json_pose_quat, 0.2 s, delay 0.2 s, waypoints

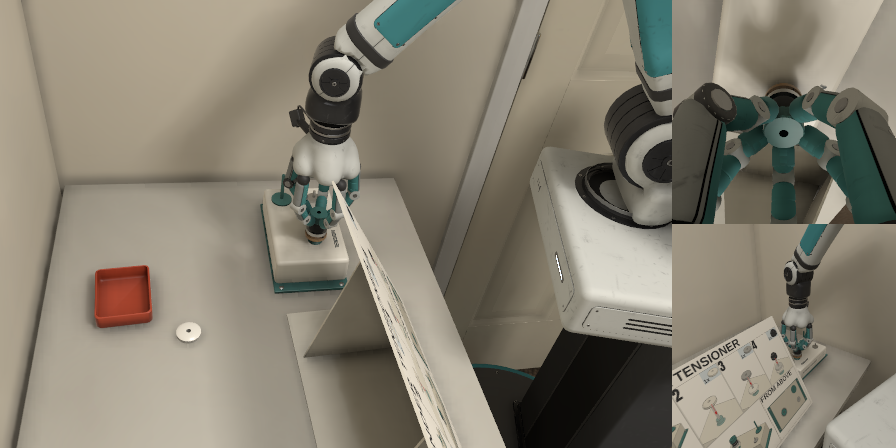R 500 -2 896, -1 0 -100, -94 33 1, 23, tips 0 -21 145, 19 -6 146, 10 16 146, -12 15 146, -18 -6 146. Base. Camera 485 765 1550, -1 -75 -66, -99 -9 12
{"arm": {"position": [0.500, -0.002, 0.896], "rotation": [0.003, 0.578, -0.816, -0.004], "gripper": 0.023, "thumb": [0.000, -0.021, 0.145], "index": [0.019, -0.006, 0.146], "middle": [0.010, 0.016, 0.146], "ring": [-0.012, 0.015, 0.146], "little": [-0.018, -0.006, 0.146]}, "base": [0.000, 0.000, 0.000]}

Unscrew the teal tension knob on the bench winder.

{"arm": {"position": [0.501, -0.002, 0.896], "rotation": [0.001, 0.613, -0.790, -0.001], "gripper": 0.024, "index": [0.020, -0.006, 0.146], "middle": [0.010, 0.017, 0.146], "ring": [-0.012, 0.017, 0.147], "little": [-0.019, -0.006, 0.146]}}
